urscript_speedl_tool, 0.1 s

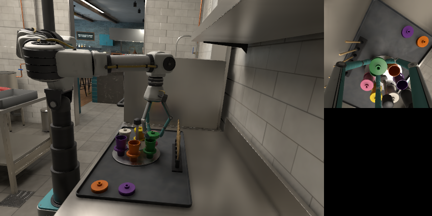R -17 319 747, 0 100 0, -100 0 6, 51, tips 0 -31 199, 28 17 199, -27 17 199. Base. Camera 462, 2 26 96, 100 -6 0

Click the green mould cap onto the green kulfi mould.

speedl(in_tool([-0.091, 0.022, -0.016, 0.00, 0.00, 0.00]), a=5)
rq_move(203)
set_thumb([0.000, 0.000, 0.000])
set_index([0.000, 0.000, 0.000])
set_middle([0.000, 0.000, 0.000])
set_base([0.000, 0.000, 0.00])
